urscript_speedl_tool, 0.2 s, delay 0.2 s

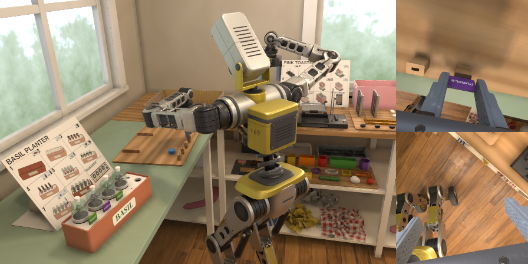R 336 466 1723, 0 100 0, 81 0 58, 110. L -87 701 1657, 0 100 0, 21 0 98, 35. Base. Camera 1583, -2 39 92, 100 6 0

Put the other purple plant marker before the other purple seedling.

speedl(in_tool([0.000, 0.000, 0.000, 0.00, 0.00, 0.00]), a=5) # right
rq_move(0) # right
speedl(in_tool([-0.001, -0.001, -0.052, 0.00, 0.00, 0.00]), a=5) # left
rq_move(200) # left
set_base([0.000, 0.000, 0.00])
